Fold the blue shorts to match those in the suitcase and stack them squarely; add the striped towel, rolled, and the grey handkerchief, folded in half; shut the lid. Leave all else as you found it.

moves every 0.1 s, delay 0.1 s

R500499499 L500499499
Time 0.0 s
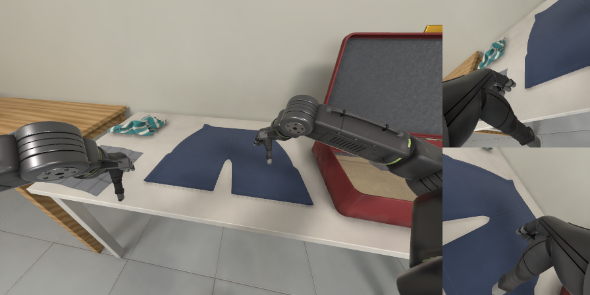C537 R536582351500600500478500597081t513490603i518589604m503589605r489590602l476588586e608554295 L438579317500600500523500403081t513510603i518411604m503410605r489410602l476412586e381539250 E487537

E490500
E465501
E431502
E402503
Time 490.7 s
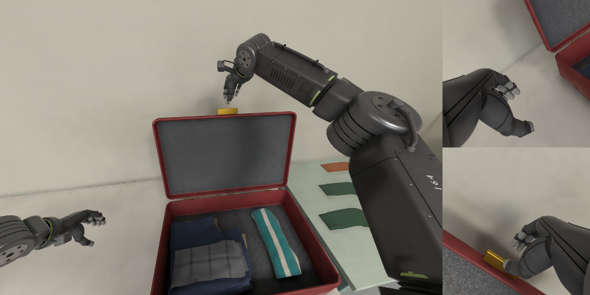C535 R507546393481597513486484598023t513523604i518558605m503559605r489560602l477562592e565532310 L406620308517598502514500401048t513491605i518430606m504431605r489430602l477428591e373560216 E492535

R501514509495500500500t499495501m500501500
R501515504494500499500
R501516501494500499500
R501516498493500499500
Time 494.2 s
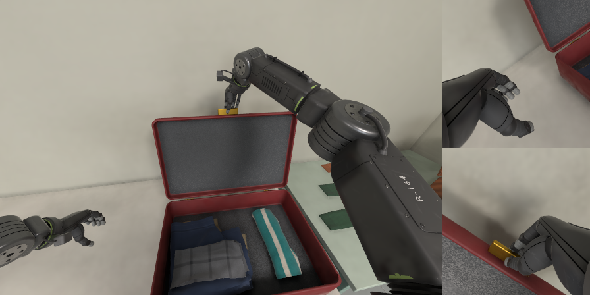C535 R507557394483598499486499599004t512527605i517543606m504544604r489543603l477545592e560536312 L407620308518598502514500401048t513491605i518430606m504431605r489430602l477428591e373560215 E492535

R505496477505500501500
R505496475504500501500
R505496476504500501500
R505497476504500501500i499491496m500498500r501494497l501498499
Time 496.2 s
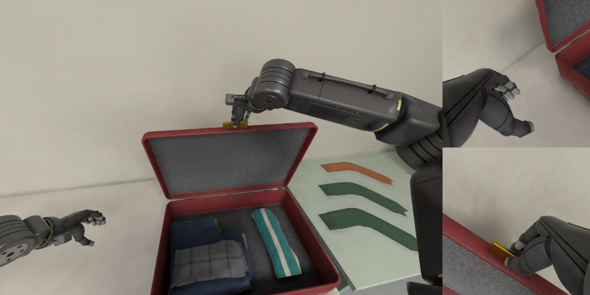C535 R512554359479595523487474596004t512527605i516542605m504544604r489542603l477544592e594534300 L406620308518598502514500401048t513491605i518430606m504431605r489430602l477428591e373560216 E492535

R504504477504500500500e511492489
R504505477504500500500e511492489
R504505477504500501500
R504505478504500501500i499494497m501500500r501494497
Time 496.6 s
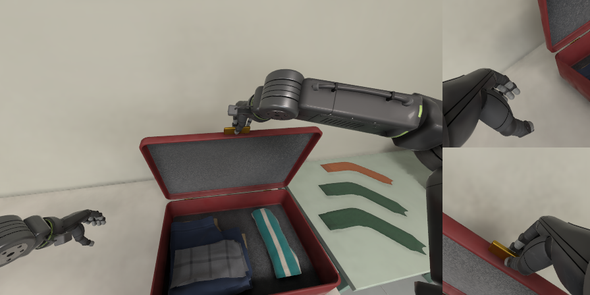C535 R513555352479594528487469594004t513527605i519542605m503544604r489542603l477544592e597533297 L406620308517598502514500401048t513491605i518430606m504431605r489430602l477428591e372560216 E492535

R504505479503500501500
R503505481503501501500e507497493
R503504485e505494493
R502504489502501500500e503493494
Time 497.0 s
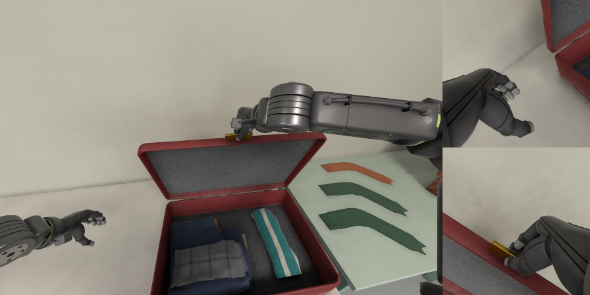C535 R513556345478592532487465593004t513527605i518542605m504544604r489542603l477544592e600533294 L406620308517598502514500401048t513491605i518430606m504431605r489430602l477428591e372560216 E492535

R502502493501500500500t502523491r502493496e501495496
hold
R501501499
hold
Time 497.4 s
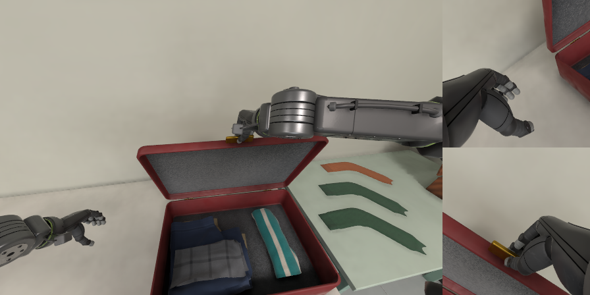C535 R514557343478592533487464592004t513527605i518542605m504544604r489542602l477544592e601531292 L406620308517598502514500401048t513491605i518430606m504431605r489430602l477428591e372560216 E492535

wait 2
R501501501 B499500500
R500501502 B498500500
R500501503 B497500500
R500500504 B496500500
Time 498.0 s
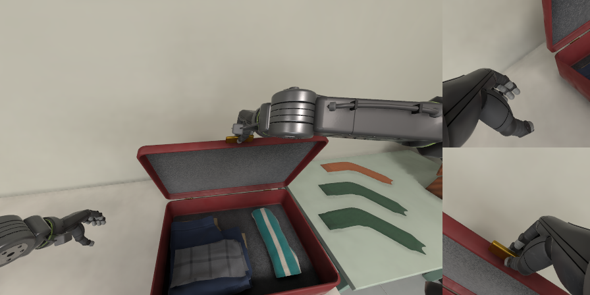C535 R514557343478592533487464592004t513527605i518542605m504544604r489542602l477544592e601531292 L406620308517598502514500401048t513491605i518430606m504431605r489430602l477428591e372560216 E492535

R500500506 B495500500
R500500507 B495500500
R500500508 B494500500
R499500509 B493500500
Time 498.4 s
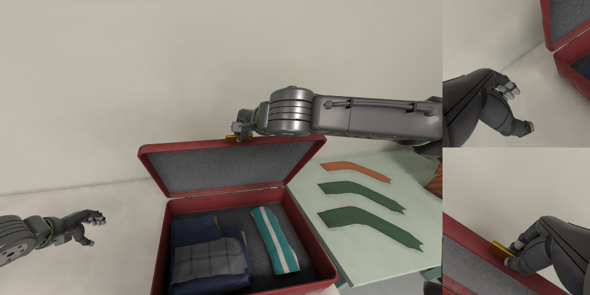C535 R513557345478592532487464593004t513527605i518542605m504544604r489542602l477544592e601531293 L406620308517598502514500401048t513491605i518430606m504431605r489430602l477428591e372560217 E492535

R499500510 B492500500
R499500511 B491500500
R499500512 B490500500
R499500513 B489500500
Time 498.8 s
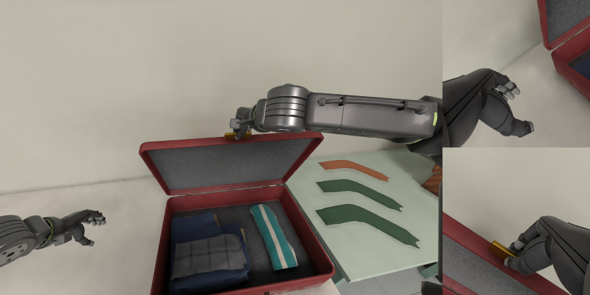C535 R513557349478592532487464593004t513527605i518542605m504544604r489542602l477544592e600531294 L406620308517598502514500401048t513491605i518430606m504431605r489430602l477428591e372560217 E492535

R499500514 B489500500
R499500514 B488500500
R498500516 B487500500
R498500516 B487500500
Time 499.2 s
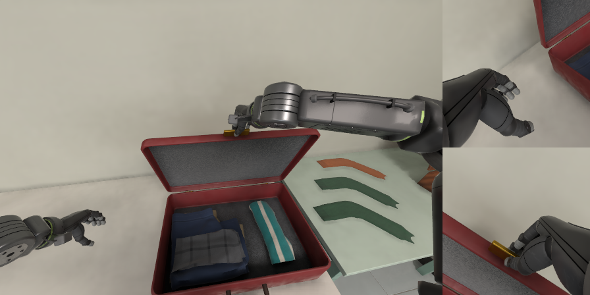C535 R512557353478592532487464593004t513527605i518542605m504544604r489542602l477544592e598532296 L406620308517598502514500401048t513491605i518430606m504431605r489430602l477428591e372560217 E492535

R498500517e492500506 B486500500
R498500518e492498505 B486500500
R498500518 B485500500
R498500519 B485500500
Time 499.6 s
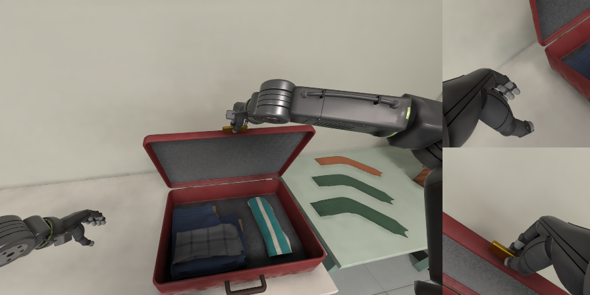C535 R511557359478592532487464593004t513527605i518542605m504544604r489542602l477544592e596532298 L406620308517598502514500401048t513491605i518430606m504431605r489430602l477428591e372560217 E492535

R498500520 B484500500
R498499521 B484500500
R498499521 B484500500
R498499521 B483500500
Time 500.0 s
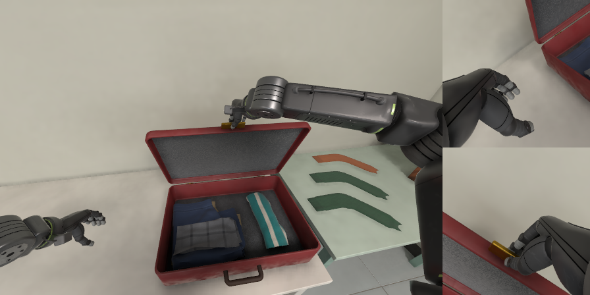C535 R510557366478592532487465593004t513527605i518542605m504544604r489542602l477544592e593532300 L406620308517598502514500401048t513491605i518430606m504431605r489430602l477428591e372560217 E492535

R498499522i499495498m499500501r502493496l500499500 B483500500
R498499521 B483500499
R498499522t503524490m500497498 B483500499
R498499522 B483500500
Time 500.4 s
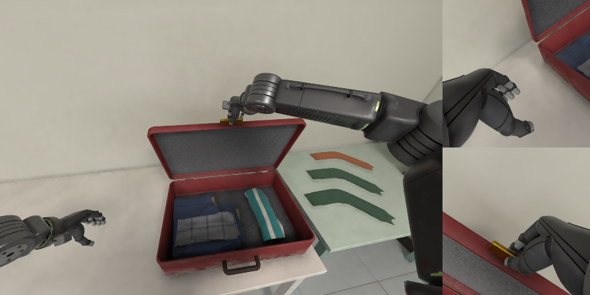C535 R509557373478592532487465593004t513527605i518542605m503544605r490542602l477543592e590533302 L406620308517598502514500401048t513491605i518430606m504431605r489430602l477428591e372560217 E492535

R498499522r501494496l501499499e486499507 B483500500
R498499522 B483500500
R498499521 B483500500
R498499521t502523491r500495497 B483500500
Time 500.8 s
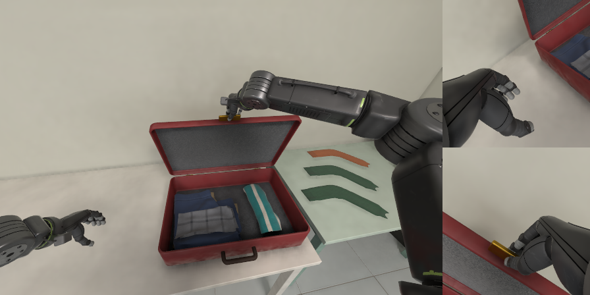C535 R508557381478592532487465593003t513527605i518542606m504544604r490543601l477543591e586533305 L406620308517598502514500401048t513491605i518430606m504431605r489430602l477428591e372560217 E492535

R498499521 B484500500
R498499521 B484500500
R498499521 B484500500
R498499520 B484500500
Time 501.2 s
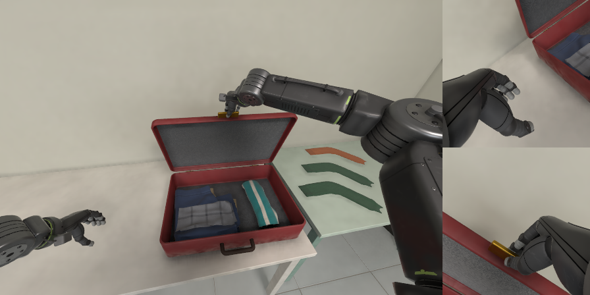C535 R507557388478592532487465593003t513527605i518542606m504544604r490543601l477543591e581534307 L406620308517598502514500401048t513491605i518430606m504431605r489430602l477428591e372560216 E492535

R499499519m500499500 B485500500
R499499518 B485500500
R499499518 B486500500
R499499517 B486500500
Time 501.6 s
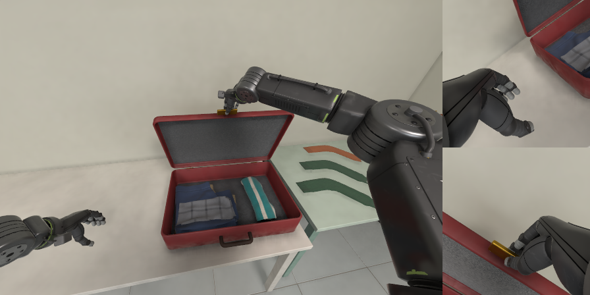C535 R506557394478592532487465593004t513527605i518543606m503544604r490543601l477543591e576535309 L406620308517598502514500401048t513491605i518430606m504431605r489430602l477428591e373560216 E492535

R499499517 B487500500
R499499516 B488500500
R499499515 B488500500
R499499514e483500504 B489500500
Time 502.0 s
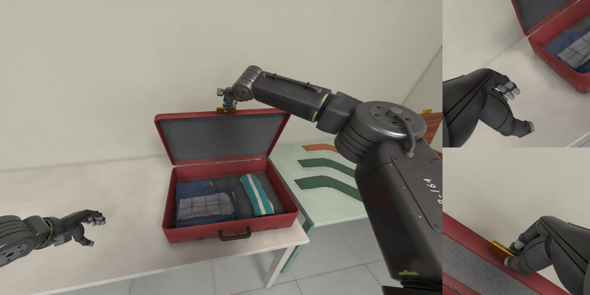C535 R506557400478592532487465593004t513527605i518543606m503544604r490543601l477543591e571536311 L406620308517598502514500401048t513491605i518430606m504431605r489430602l477428591e373560216 E492535

R500499513 B490500500
R499499512 B491500500
R500499511 B491500500
R500499510 B492500500
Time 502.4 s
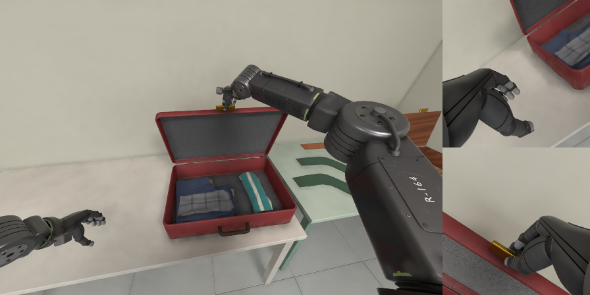C535 R505557405478592532487465593004t513527605i518543606m503544604r490543601l477543591e567536312 L406620308517598502514500401048t513491605i518430606m504431605r489430602l477428591e373560216 E492535

R500499509 B493500500
R500500508 B494500500
R500500507 B495500500
R501500505 B496500500
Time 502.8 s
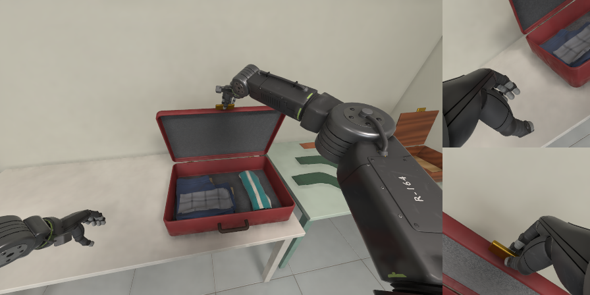C535 R504557408478592532487464593004t513527605i518543606m503544604r490543601l477543591e563537312 L406620308517598502514500401048t513491605i518430606m504431605r489430602l477428591e373560216 E492535

R501500504 B496500500
R501500503
R501500502 B499500500
hold
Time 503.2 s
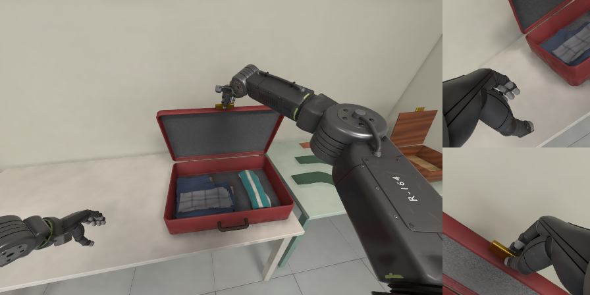C535 R504557410478592532487464593004t513528605i518543606m503544604r490543601l477544591e560538313 L406620308517598502514500401048t513491605i518430606m504431605r489430602l477428591e373560216 E492535

hold
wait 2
R502500495501500500500
R502502490502500500500
R503504483503500500500t502524490m500498499r501496498l501499500
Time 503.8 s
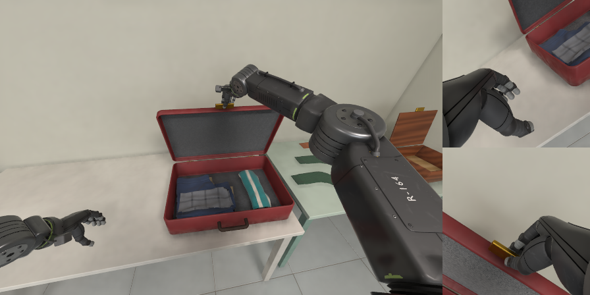C535 R504557410478592533487464592004t513528605i518543606m503544604r490543601l477544591e560538313 L407620308517598502514500401048t513491605i518430606m504431605r489430602l477428591e373560216 E492535

R504506478504500501500
R505507474505500501500
R505508473505500501500
R504509473505500501500
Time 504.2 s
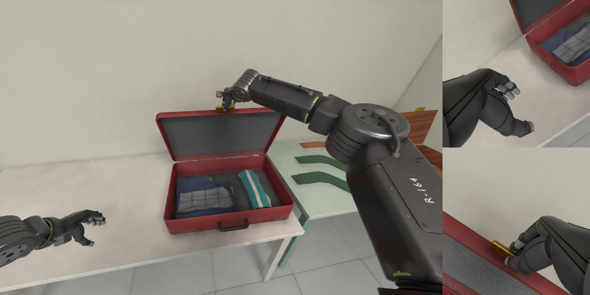C535 R505559404478590537487460591003t513528604i518543606m503544604r490544601l477544592e569537311 L406620308518598502514500401048t513491605i518430606m504431605r489430602l477428591e373560216 E492535

R504509474505500501500
R504510474505500501500e522501493
R504510474505500501500e521503493
R505511474505500501500
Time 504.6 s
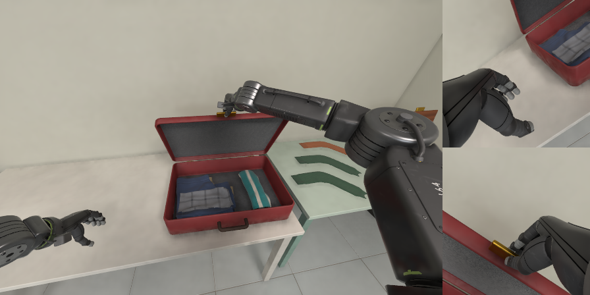C535 R506562396477588542488454588003t513528604i518543606m503544604r490544601l477544592e578538309 L406620308518598502514500401048t513491605i518430606m504431605r489430602l477428591e373560216 E492535

R504511475505500501500
R504512475505500501500
R504512476505500501500
R504512476504500501500
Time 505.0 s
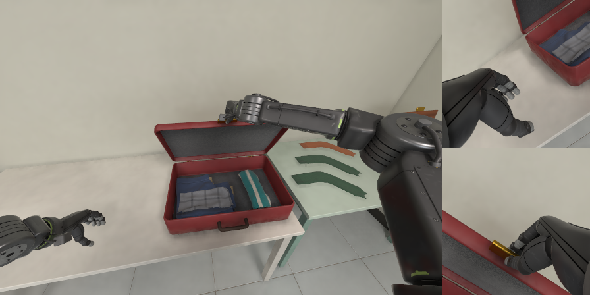C535 R507565389476585547488449585003t513528604i518543606m503544604r490544601l477544592e585540306 L406620308518598502514500401048t513491605i518430606m504431605r489430602l477428591e373560216 E492535

R504513476504500501500
R504513476505500501500
R504514476505500501500
R504514477505500501500e512510495
